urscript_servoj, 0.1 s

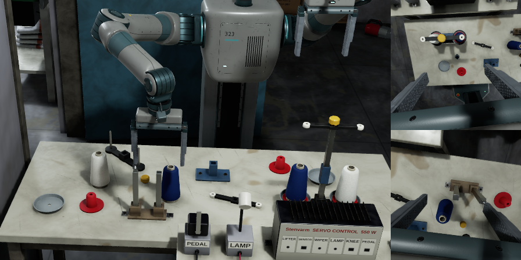R joints 114 38 -121 76 -68 80 -143, 707 -340 208, 0 0 -100, -11 -99 0, 128. L joints 130 12 -102 49 -58 113 -140, 657 122 538, 0 0 -100, 0 -100 0, 128. Torso joints 587. Base. Camera 2170 -398 1169, -86 10 -50, 9 100 4
servoj([1.9963, 0.6704, -2.1107, 1.3280, -1.1831, 1.4007, -2.4951]) # right
rq_move(0) # right
servoj([2.2683, 0.2060, -1.7725, 0.8556, -1.0105, 1.9741, -2.4458]) # left
rq_move(0) # left
set_torso([0.587])
set_base([0.000, 0.000, 0.0000])

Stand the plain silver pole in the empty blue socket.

servoj([1.9950, 0.6698, -2.1102, 1.3261, -1.1820, 1.4011, -2.4964]) # right
rq_move(80) # right
set_base([0.000, 0.000, 0.0001])
